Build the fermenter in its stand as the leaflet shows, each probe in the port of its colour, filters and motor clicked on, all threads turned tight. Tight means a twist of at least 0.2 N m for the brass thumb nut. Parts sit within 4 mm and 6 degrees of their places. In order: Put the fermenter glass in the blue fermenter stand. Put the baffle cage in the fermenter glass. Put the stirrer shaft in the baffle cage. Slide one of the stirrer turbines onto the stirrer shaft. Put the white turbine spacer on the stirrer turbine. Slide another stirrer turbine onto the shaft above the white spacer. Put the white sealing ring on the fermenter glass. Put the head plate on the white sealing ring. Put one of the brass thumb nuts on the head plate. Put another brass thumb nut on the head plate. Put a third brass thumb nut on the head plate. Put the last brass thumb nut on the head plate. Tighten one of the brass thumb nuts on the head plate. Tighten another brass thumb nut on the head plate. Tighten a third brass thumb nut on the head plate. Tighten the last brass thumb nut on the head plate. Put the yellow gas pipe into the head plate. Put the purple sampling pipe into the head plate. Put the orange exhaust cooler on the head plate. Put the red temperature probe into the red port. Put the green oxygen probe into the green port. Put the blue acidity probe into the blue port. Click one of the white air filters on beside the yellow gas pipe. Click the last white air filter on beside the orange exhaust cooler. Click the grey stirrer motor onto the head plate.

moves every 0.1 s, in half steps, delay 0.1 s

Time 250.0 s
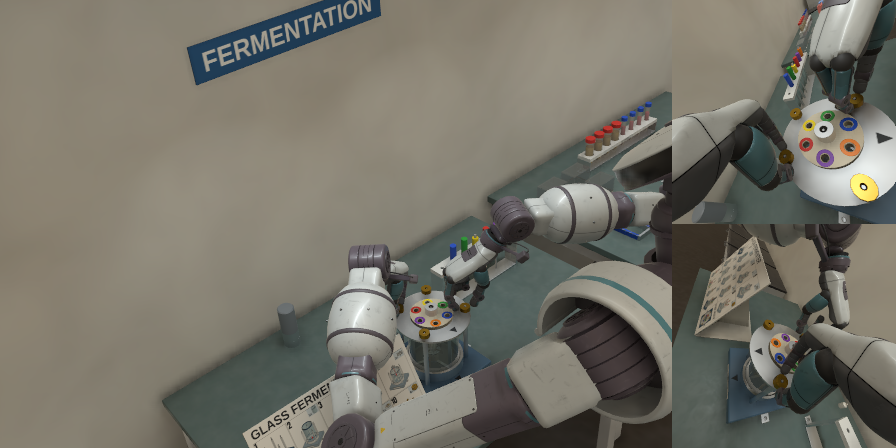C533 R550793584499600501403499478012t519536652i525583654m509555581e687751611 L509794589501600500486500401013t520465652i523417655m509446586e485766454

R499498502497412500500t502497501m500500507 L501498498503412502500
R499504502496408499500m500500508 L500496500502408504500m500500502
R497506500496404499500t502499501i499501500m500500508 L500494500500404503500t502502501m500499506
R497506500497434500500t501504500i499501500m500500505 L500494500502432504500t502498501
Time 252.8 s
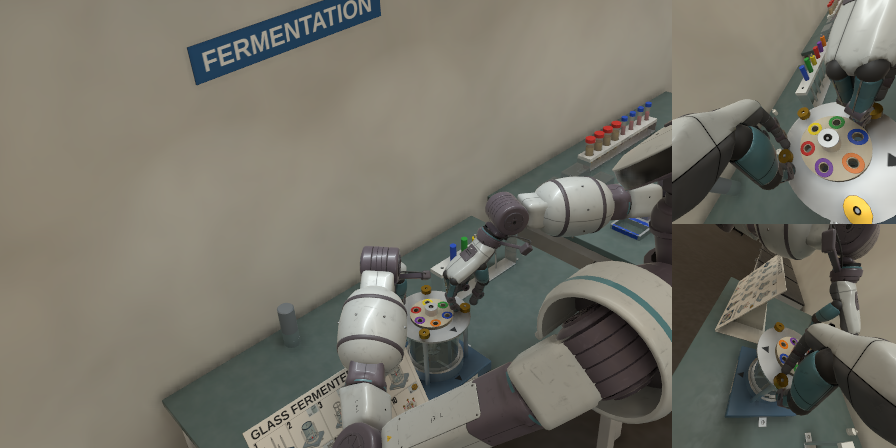C533 R550793584498600501409499458014t518534652i523584654m509553584e685747613 L509794589501600501507501400013t523465652i530417655m509446584e489771454

R497506500496412499500m500500504 L501496498500412503500t499502501i496500500m500500507
R497508500497412498500m500500503 L501494498500410503500t499501501i496500500m500500505
R497504500498438499500m500500503 L500492500502438504500i496500500m500500503
R498500499498472499500t501500500 L500496500499472504500i498500500
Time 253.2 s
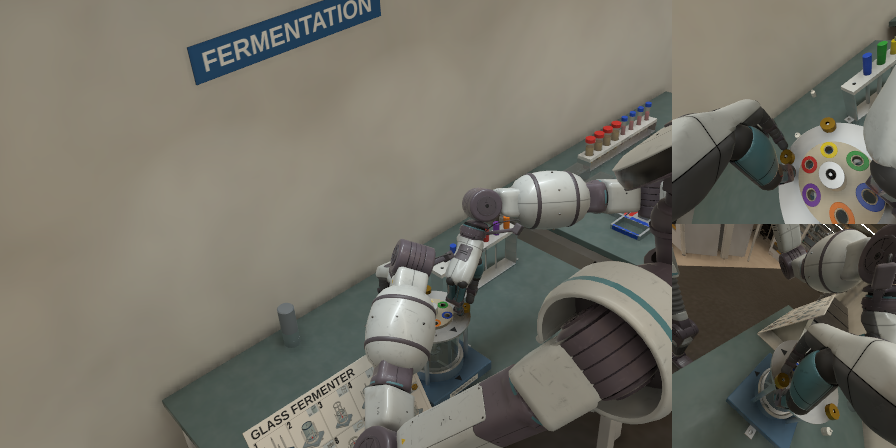C533 R550794584498600499445498417015t520533653i523584654m509553589e673747615 L509793589500600502558501419015t522467653i524417655m509446591e498779461

Rm500501502 Li499500500m500500501
Rm500501502
L501500498502500501500
hold
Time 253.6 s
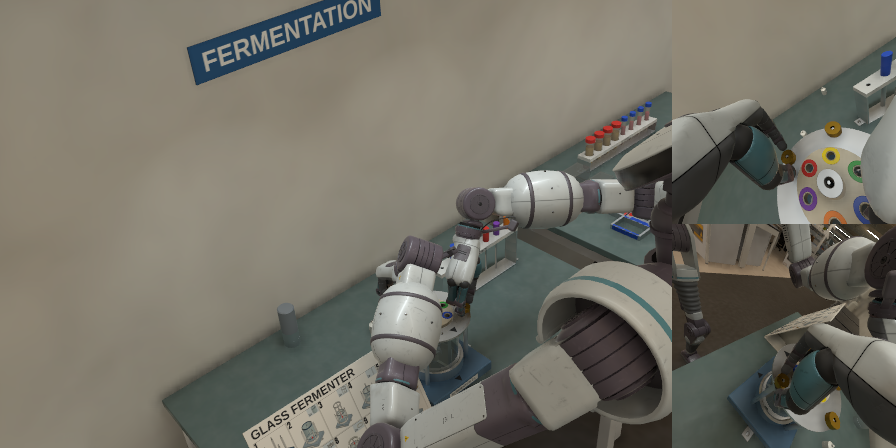C533 R550794584499600499447498415015t521533653i523584655m509554592e672747615 L509792589499600501560502420015t522467653i523417655m509446592e498780462

R499500502500502500500t500502500i500498500m500500501 L499502502500504500500t500497500i500503500m500500501
R498500499499510502500t500504500i500496500 L499506502500510500500t500496499i500503499
R500500500500530500500 L497508500500530500500t501483496i502516496m500500498
R500500500500560500500t500501500i500498500 L498506499500560500500t499498500i500502500m499500500
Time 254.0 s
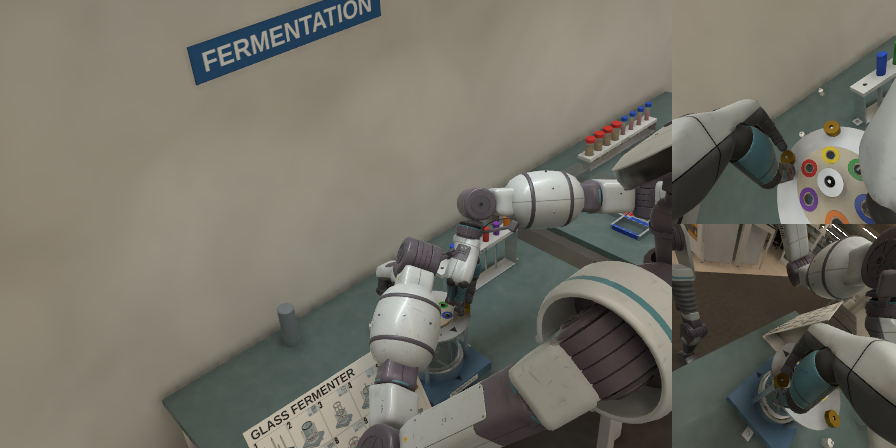C533 R549794584499600499440498420011t521536653i523581655m509554593e674747614 L509794589499600501553502415009t522463653i523420654m509446592e497779460

R500498500500582500500t502515496i503484495m500500498 L500500500501582498500t500491498i501510498m500500499
R503500500499588502500t504531488i506468487m500499496 L499500502501588498500t502474491i505526490m500500497
R503498500500586503500t506540482i508460481 L499500502501586498500t504462484i508539482
R501498498500584503500m500500496 L499498502500586497500t502466486i507537484m500500496
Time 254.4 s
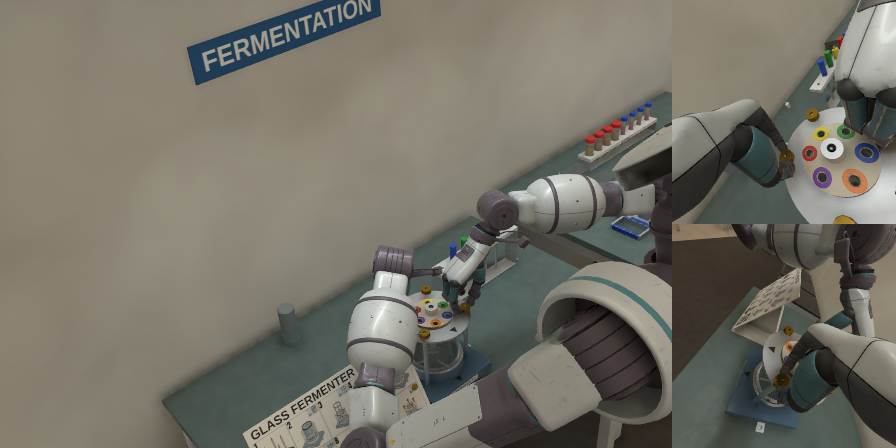C533 R549794584499600499406499467005t517540651i525578654m509553589e685748612 L509794589498600502497502400007t525461652i523421654m509446589e488770454

R502498497500584503500m500500496 L502498501500586497500i507536485m500500496
R502498497502586501500t513536485i506464484m500500496 L502498501500586497500t499468487i506534486m500500496
R503498500503592500500t516531488i505469487m500500496 L502498501500592497500t499471489i506531488m500500496
R503498500503598500500t518525492i503475491m500500496 L503498502500598497500t498476491i505527490m500500496
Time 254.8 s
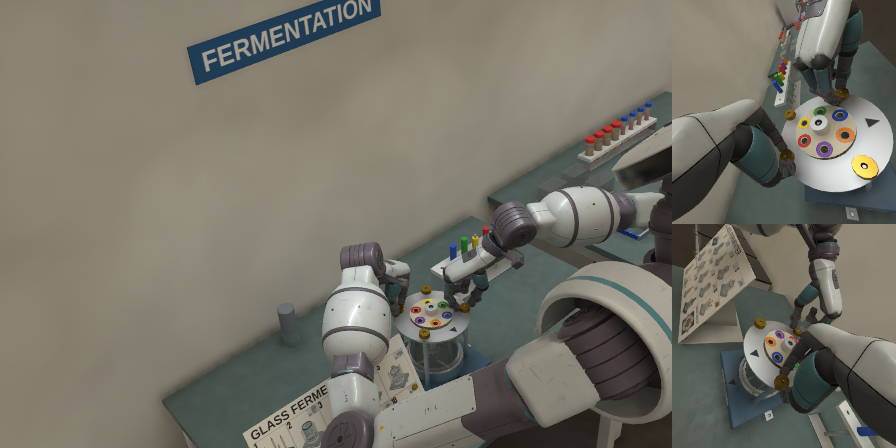C533 R549794584499600500403499526003t510541650i528576654m509553584e686756608 L508794590500600502441502419006t525460652i527420655m509446584e484762460

R504498498502602501500t519519495i499482494m500500496 L506498499498602499500t497480493i500524491m500500496
R502498494502594501500t513511498i499488496m500500498e422564467 L503496502498592499500t498486496i498517495m500500498
Rt502501500i502496499m500500501 L500494503498552499500t499495499i503505499m500500501
R495496486502502497500t497497500i503501500m500500503 L499492502498502499500t499498500i506499501m500500503
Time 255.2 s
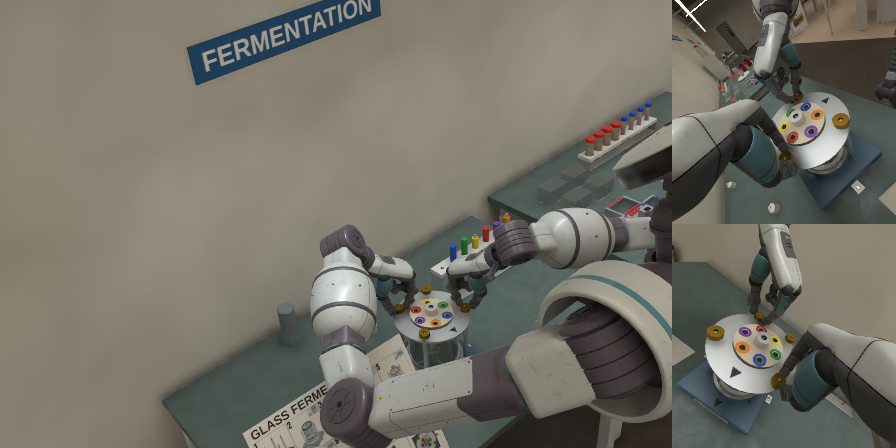C533 R550794585498600500434498575000t511544650i526575654m509553581e676767602 L510794590502600501406502465008t527464653i527423654m509446581e484758474

R496492489502450497500t499496500i502501500 L498496499499450502500t498498499
R496490492501414498500i502501500 L498502499499416502500i501498500
R500492497500402500500t501498500e564426534 L500504497500402500500t499499499i500499499
R502496501499404502500t501497500i501502500e550428533 L500502497502402501500t500501499i500498499
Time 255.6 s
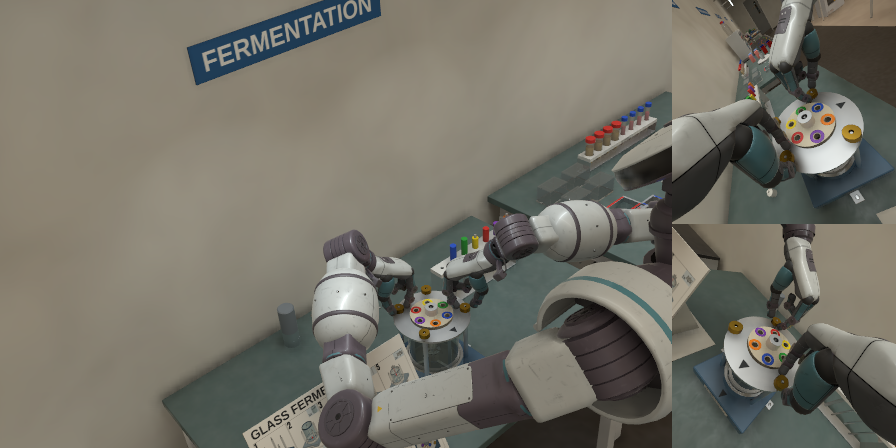C533 R550793583499600502406499535007t509539650i528579654m509553584e684758607 L509794589501600500433501426010t525463653i530420655m509446584e483761463

R499498504496410502500i502501499 L498500499502408501500i501498500
R499502504496414502500 L500504497503412500500t500501500e515534458
R499498504496416502500i501501500 L498500499504414501500
R499498502497416500500 L501500498503416502500t499502501i497500500m500500503
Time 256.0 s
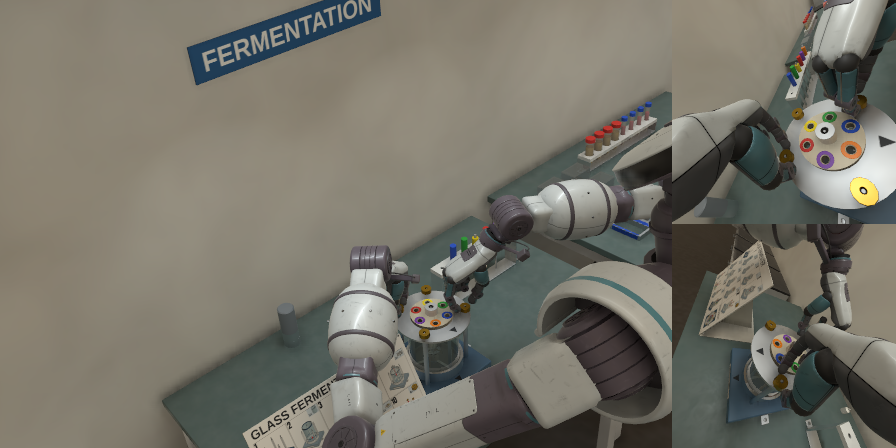C533 R550793584498600500403498474010t510537650i530581654m509553584e687747613 L509794589501600501489501401012t525464652i531418655m509446584e486767454

R499500502497416500500i499500500 L501498498502416501500t498503501i495500500m500500506
R497504500498412499500t505497502i496501501m500500504 L501496498500412503500t497502501i495499500m500500507
R496506502498410499500t512496503i493504501m499501509 L501494498500408503500i494499500m500500506
R497506500498436499500t511501503i494504501 L502496501500436503500t498496500
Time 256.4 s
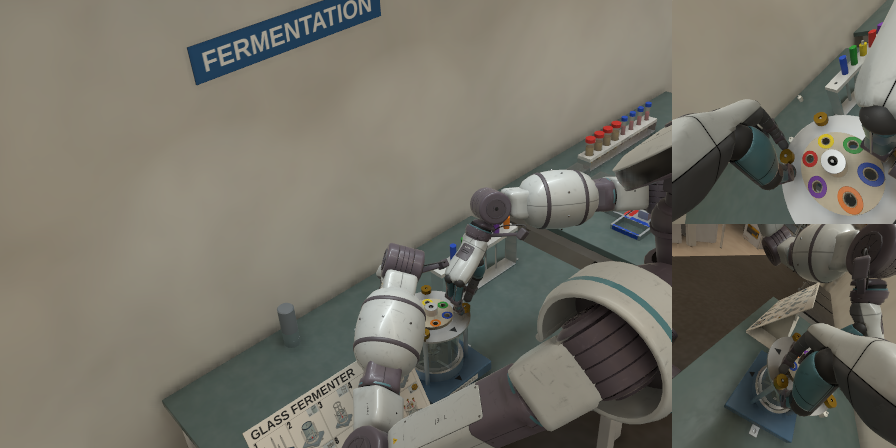C533 R550793584498600499435498424014t515534652i526583655m509553588e676745615 L509793589500600502547501412015t522467653i525417655m509446591e493776458

R499502502498480499500t506506500i497495499m500501504 L500502500500478503500t500492498i499507498m500500501
R501500498498530499500t502501500i499499500m500500501 L498502499500528503500t502478494i503522494m500500497
R501498498500566500500t500501500i500496500 L498500499500566503500t500501500i500501500m499500500
R504500498500584500500t501510498i501490498m500500499 L497498500500584500500t500489497i501510497m500500499
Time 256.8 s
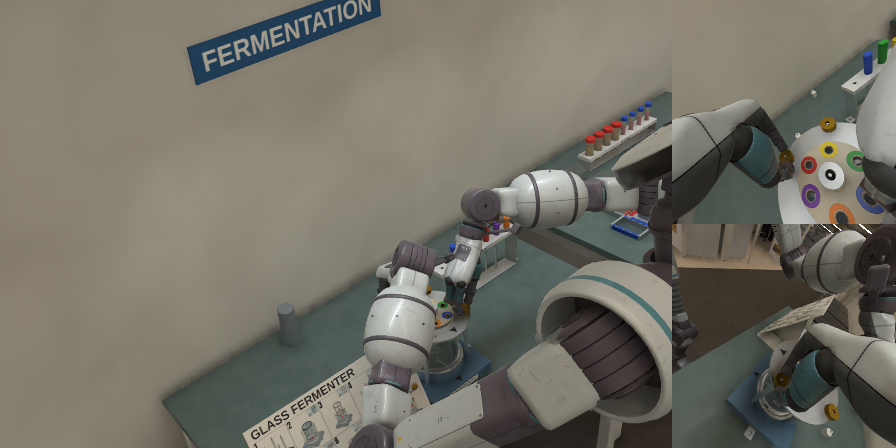C533 R549794584499600499427498431012t521536653i523582655m508554592e678745615 L509794589499600502538502407008t524462653i523420654m509446591e492774457

R501500498500586500500t503527491i504474491m500500496 L499500502500586500500t500472490i504527490m500500497
R501500498499584502500t505540483i507462483 L502500501501584498500t504458481i508541480
R500500500500584503500t507534487i506468487m500500496 L503500502500584497500t503461482i508540481m500500496
R502500497502584501500t508530489i505472489m500500496 L500498503500584497500t503462483i508539482m500500496
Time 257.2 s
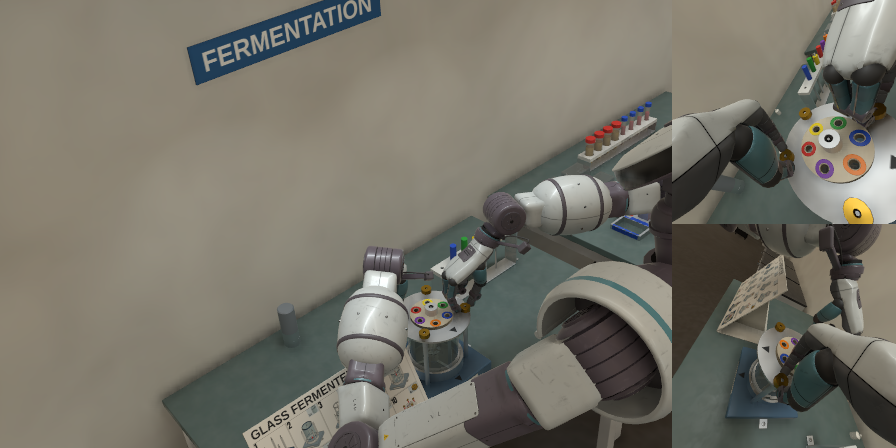C533 R549794584499600499401499484005t515540652i524578654m508554588e687748612 L509794589499600502480501402006t526460652i523420654m509446588e485765454

R502498497502586501500t511526491i503476491m500500496 L503500502500588497500t499463484i507538483m500500496
R502500497502590501500t513522493i502481493m500500496 L504500501500592497500t496467486i507535485m500500496
R502498497502586501500t515515496i501488496m500500496 L507500500500588497500t494471488i506532487m500500496
R502498491502568501500t514509498i501493498m500500496 L508500499500568497500t492474490i505529489m500500496
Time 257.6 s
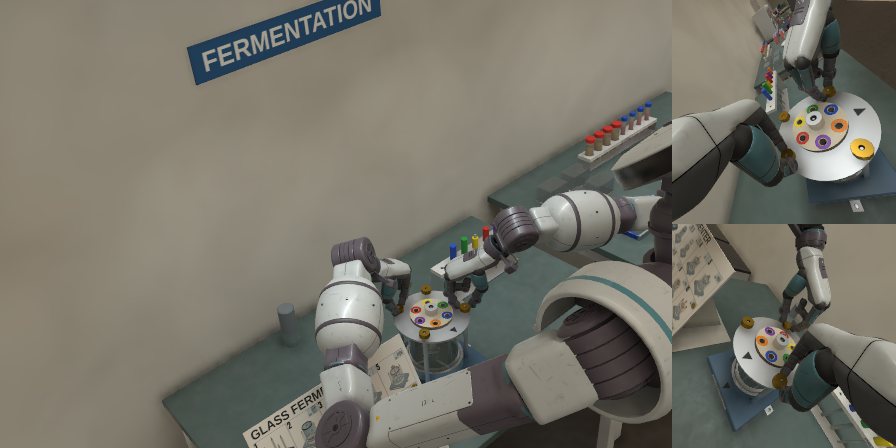C533 R550794585498600500410499543003t514542651i524577654m509554583e684758607 L509794589500600502428501431006t529460652i524421654m509446583e482759463

R499498489502548501500t514507499i500495499m500500496e460532487 L502500501500548497500t491476491i504525491m500500497
R496498489501538498500t507506499i501494498m500501497e460522489 L500502503498538499500t491477492i503523492m500499498
R495500491501534498500t507509498i502489497e460524489 L499502504497536500500t491479493i504520493m500499498
R493500492501534498500i502490497m500501499e458526485 L496504505499536502500t492481494i503516495m500499499
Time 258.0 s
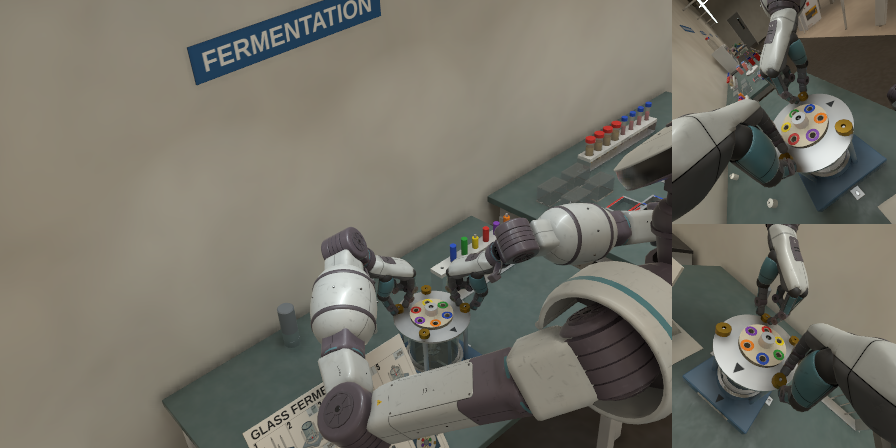C533 R550793584498600501426498568006t515541652i523579654m509555579e678763605 L510792589502600502410502456000t523454651i525428652m509445579e483757471

R496502495501530498500t505507499i501493498e463524489 L498512503497530500500t498495498i501506498
R495498496t501502500i500498500 L498510503t501504501i499499500m500500501
R495496496500502500500t501500500i499500500m500499501 L499508502500502500500t502507502i499497501
R495488496500494500500t501499500i499501500 L497502500500494500500t502508502i499496501
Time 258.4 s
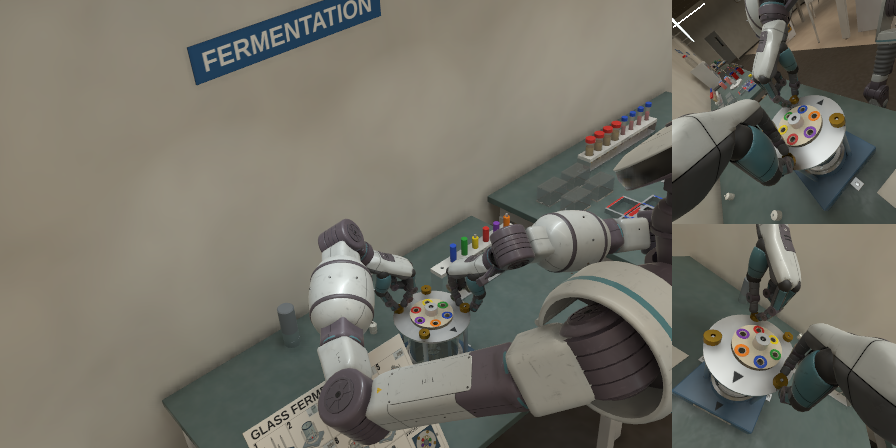C533 R550793584498600501435498576007t513540652i523580654m509555579e674766603 L510792590502600501405502467000t525455651i525428652m509445579e484756475

R497480498500490500500 L498492499499490502500i499496501
R497466500500486500500t501499500i500501500 L497476498499486502500t501508501i500497500
R500464500500484500500t501496500i499503500 L498466499500484500500t500508501i500495500m500501501
R502476501t504493501i500504500m500499506 L500476500t497507501i499493501m500501506
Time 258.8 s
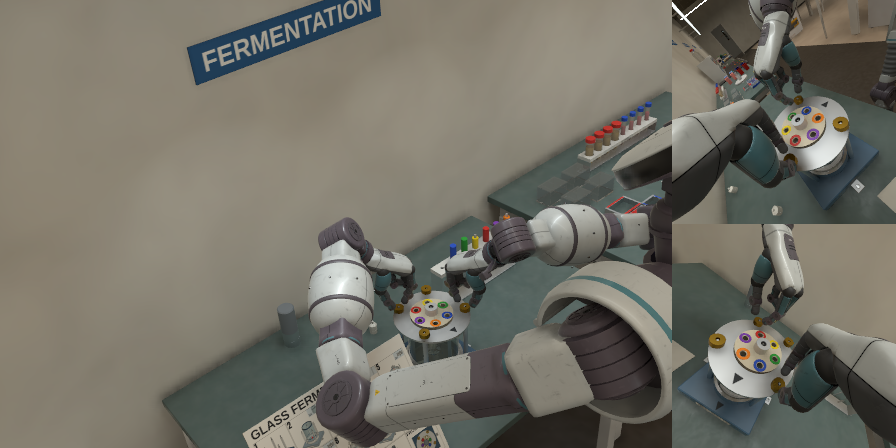C533 R550788584498600501429498570010t514538652i523582654m509555579e674763606 L509788590501600501409502459009t526463652i524423653m509445580e482755473

Rt505494501i500503500m500500507 L501494498500496500500t496505501m500500507
Rt505496501m500500508 L500502500i499496501m500500508
Rm500500506 Lm500500503
Rt502498500m500500506 L500498500500498500500t498501500i499498501m500500503
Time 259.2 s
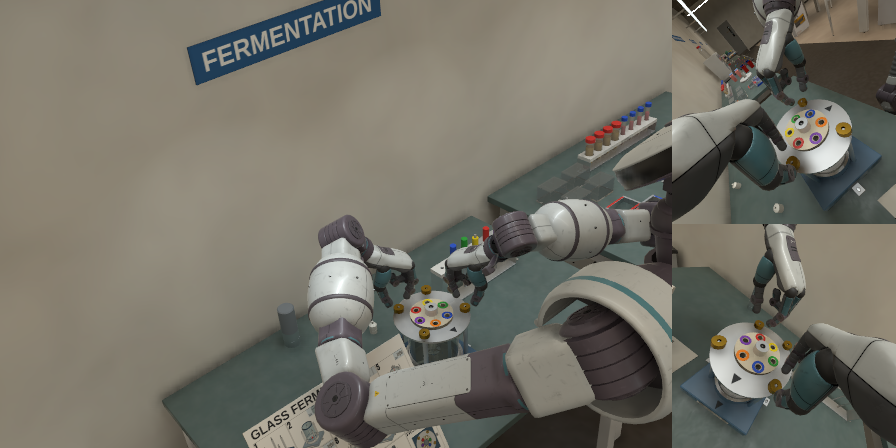C533 R550787584498600501428498569017t520532653i523585654m509554588e675762606 L509787590501600501409502458017t523468653i523416654m509446588e482755473

Ri499501500m500500503 L501494496500490500500m500500503
Rt501499500m500501503 L505490491500482500500i500499500
L505484486500472500500m500500503
L508480483500466500500
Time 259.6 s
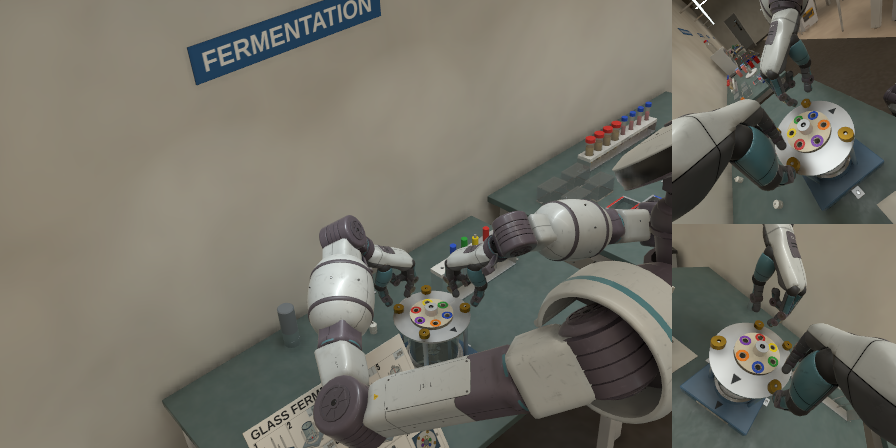C533 R550787584498600501428498569019t521531653i522586654m509554593e675762606 L510785588501600501415502447018t521469653i523415655m509446591e481755469

L509478482500462500500
L509476482500460500500
L509476482500460500500
R500500500500498500500 L509476482500460500500
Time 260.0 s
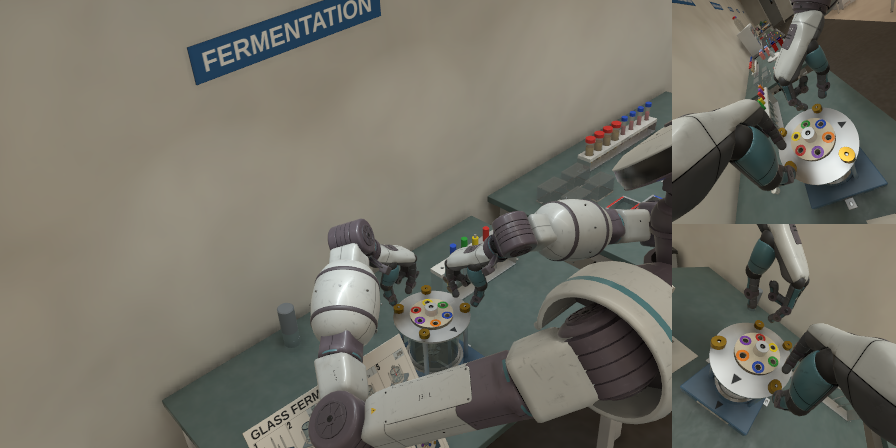C533 R550787584498600501428498569019t521531653i522586654m509555593e675762606 L512780584500600501433501426018t521469653i523415655m509446592e479755460

R496496502500492500500 L509478482500460500500
R492490507500482500500 L510478480500460500500
R490482510500472500500 L511480479501460498500
R487478513500466500500 L511482479500460500500
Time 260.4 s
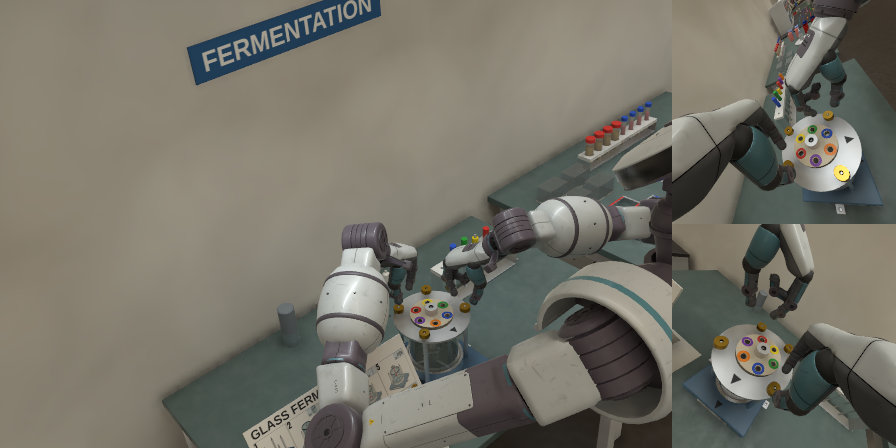C533 R549785585498600501420498560019t521531653i522586654m509555593e676759607 L514775580500600501456501410018t521469653i523415655m509446592e478755452

R485476513500462500500e514462521 L513486477500460500500
R485476513500460500500 L512492474500460500500
R485476513498460499500 L514502473500460500500
R485476513497460500500 L514508473500462500500
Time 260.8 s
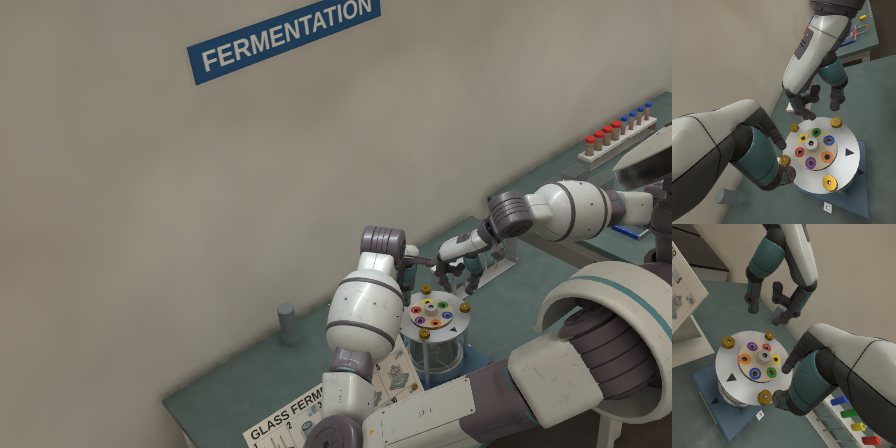C533 R545780587499600501407499536019t521531653i522586654m509555593e678752611 L516773575500600501484501401018t521469653i523415655m509446592e478756446

R485474516499460502500 L512512474502462501500
R485476516499460502500 L511516476500460500500
R482478517499460502500 L511520479499460502500
R479482517497460500500 L512524481499460502500
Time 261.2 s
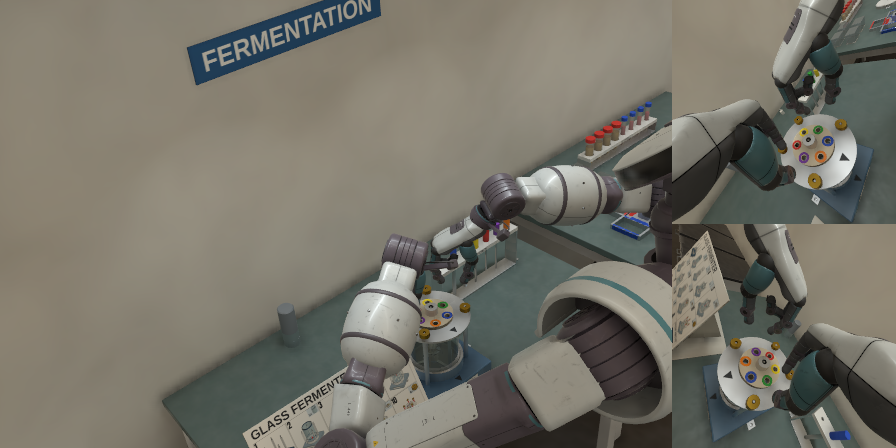C533 R542775590498600500400498508019t521531653i522586654m509555593e678747614 L519776570500600502512502401018t521469653i523415655m509446592e480760443

R478486519498460499500 L512526481499460502500
R477492520500462500500 L509524482500460500500
R477500520500462500500 L509524482500460500500
R477506520500460500500 L508524483499462502500e518526509
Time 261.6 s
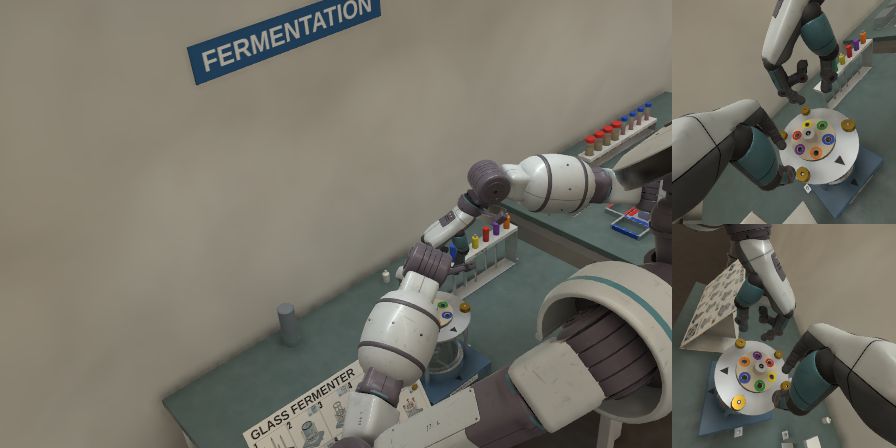C533 R538774594499600500402499481019t521531653i522586654m509555593e673743616 L521781566500600502539501408018t521469653i523415655m509446592e484766443

R478512519499460502500 L508524486499464502500e517522513
R481516518499460502500 L506522489499470502500
R482522517500460500500 L506522492499478502500
R483522515500460500500 L502522494499486502500
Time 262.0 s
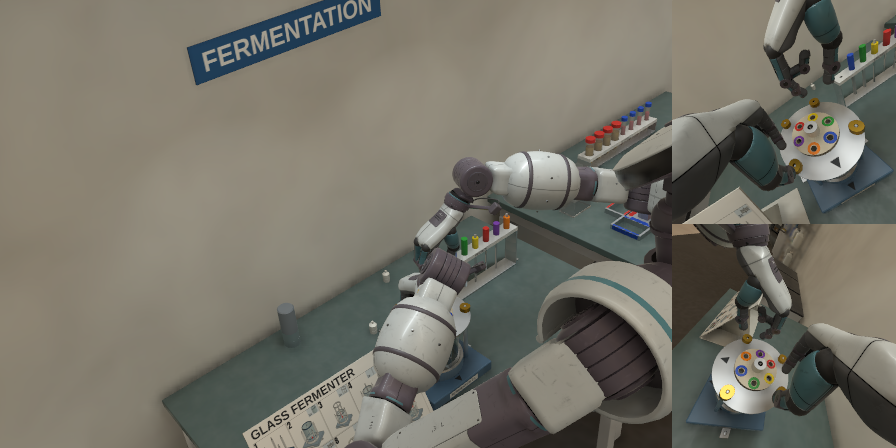C533 R534777598498600499412498453019t521531653i522586654m509555593e666744616 L522786564499600501558501419018t521469653i523415655m509446592e488771444

R483524515501460498500 L502526494
R485524513501460498500 L502530494
R483524512500460500500 L502530497500500500500
R486526512500462500500 L501526498
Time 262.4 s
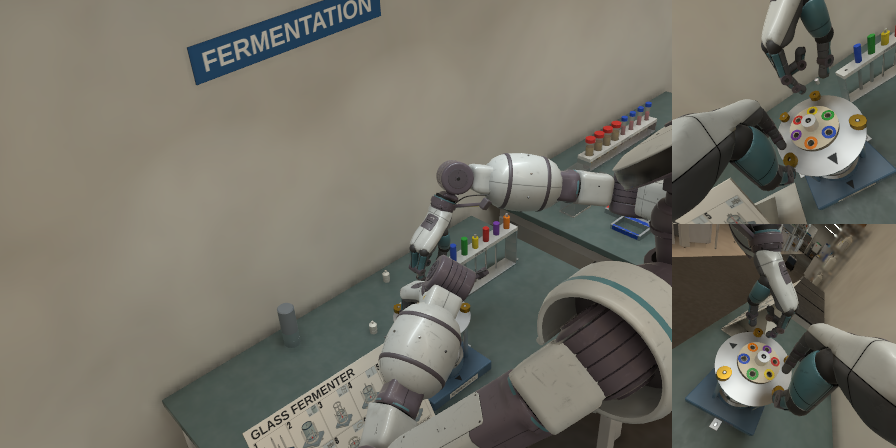C533 R530781601499600499428498430019t521531653i522586654m509555593e657745615 L522791563499600501561501420018t521469653i523415655m509446592e490773443

R487524510500466500500
R491520508501470498500e461494498
R494520505501478498500e471494498
R495522506501486498500
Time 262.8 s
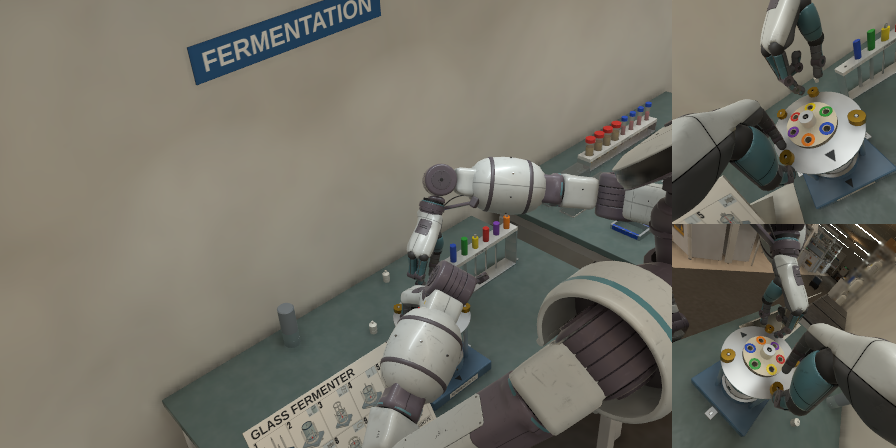C533 R528786603499600499445498417019t521531653i522586654m509555593e649745614 L523793563499600501561501420018t521469653i523415655m509446592e490774442

R495526504
R496530505
R498530503
R499524502 L500500500
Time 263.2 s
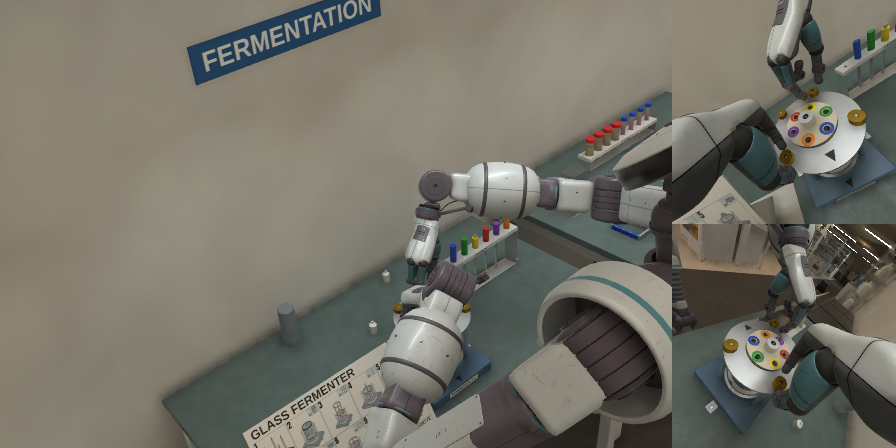C533 R527792603500600498447499415019t521531653i522586654m509555593e647747613 L523793563499600501561501420018t521469653i523415655m509446592e490774442

R500512500
R500504500
hold
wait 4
R500500497
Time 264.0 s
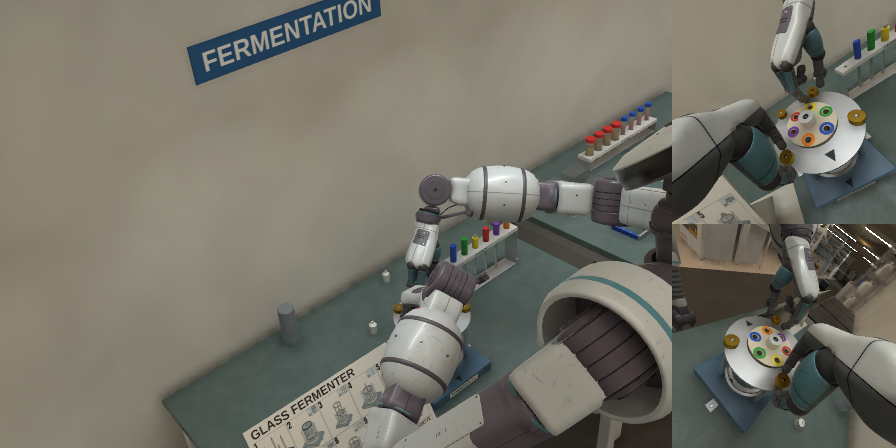C533 R527793603500600499447499415019t521531653i522586654m509555593e647747613 L523793563499600501561501420018t521469653i523415655m509446592e490774442

hold
hold
hold
R502500501499508502500t500502500i500499500 L500502500500508500500t500497500i500502500
R500500503499520502500t500505500i500496500 L501504498502522501500t500494500i500504500
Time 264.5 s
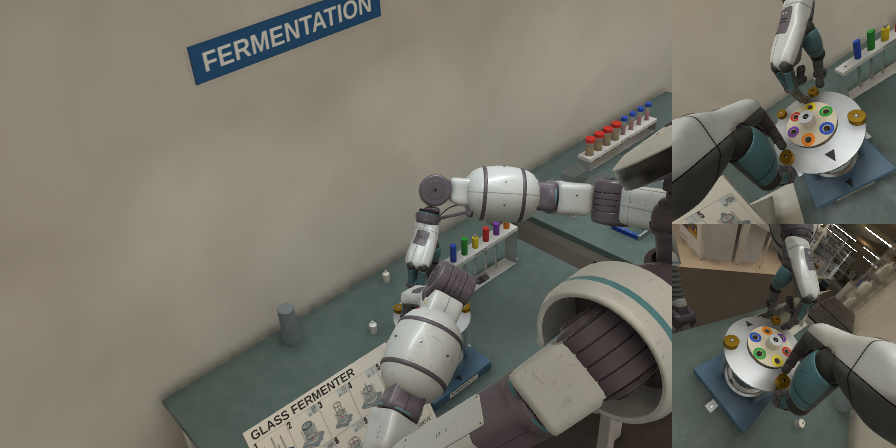C533 R527793603500600499447499415019t521531653i522586654m509555593e648748613 L523793563499600501560501420018t521469653i523415655m509446592e490773441

R502502501500550500500 L501504498500552500500i500504500
R502500501500578500500t500504500i500496500 L500502500501580498500t500496500i500505500
R503498500502592501500t500503500i500496500 L497498500501592498500t500496499i500504499e450424447
R501498498500592503500t501509498i502490498m500500499e564552476 L497498500501592498500t502482495i503517495m500500498
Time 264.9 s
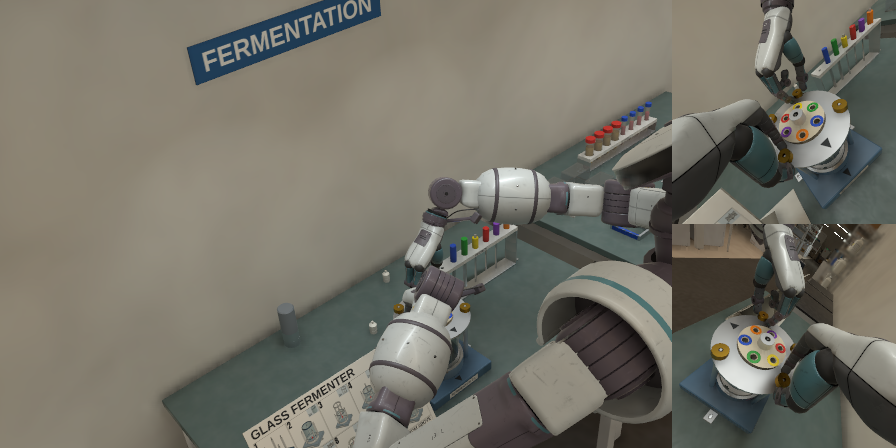C533 R527794604500600499418499443012t521536653i523582655m509555593e660750613 L523794563499600501523501403011t522464654i523419655m509446592e483763432

R500500497500590503500t503526491i505474491m500499496e537598445 L499498502500590497500t503470489i505529489m500501496
R501504498499590502500t505540483i507461482e521600440 L499500502501588496500t503470488i506531488
R503500500502590501500t506536485i506465485m500500496 L500498503501588496500t503471489m500500496
R501500498503590500500t507535486i505466485m500500496 L500498503500590497500t503473490i503528489m500500496
